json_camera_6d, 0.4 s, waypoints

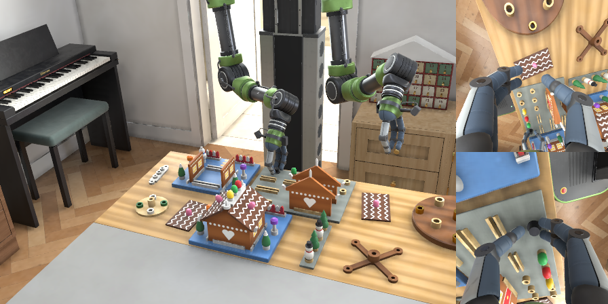R 169 56 1806, 6 88 48, 56 -43 71, 22, tips 0 -20 146, 12 19 147, -12 20 147. L 489 -16 1529, 11 95 29, -66 29 -70, 30, tips 0 24 145, 12 -23 146, -12 -24 147. Base. Camera 951, -7 -88 -48
{"right": {"position": [0.169, 0.056, 1.806], "rotation": [-0.828, -0.222, 0.514, 0.557, -0.428, 0.712], "gripper": 0.022, "thumb": [0.000, -0.020, 0.146], "index": [0.012, 0.019, 0.147], "middle": [-0.012, 0.020, 0.147]}, "left": {"position": [0.489, -0.016, 1.529], "rotation": [0.745, 0.112, -0.657, -0.657, 0.286, -0.697], "gripper": 0.030, "thumb": [0.000, 0.024, 0.145], "index": [0.012, -0.023, 0.146], "middle": [-0.012, -0.024, 0.147]}, "base": [0.000, 0.000, 0.000]}

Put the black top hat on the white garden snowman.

{"right": {"position": [0.169, 0.056, 1.806], "rotation": [-0.829, -0.222, 0.514, 0.556, -0.428, 0.712], "gripper": 0.000, "thumb": [0.000, -0.010, 0.146], "index": [0.012, 0.009, 0.147], "middle": [-0.012, 0.008, 0.146]}, "left": {"position": [0.489, -0.016, 1.529], "rotation": [0.745, 0.112, -0.657, -0.658, 0.286, -0.697], "gripper": 0.030, "thumb": [0.000, 0.024, 0.145], "index": [0.012, -0.022, 0.146], "middle": [-0.012, -0.024, 0.147]}, "base": [0.000, 0.000, 0.000]}
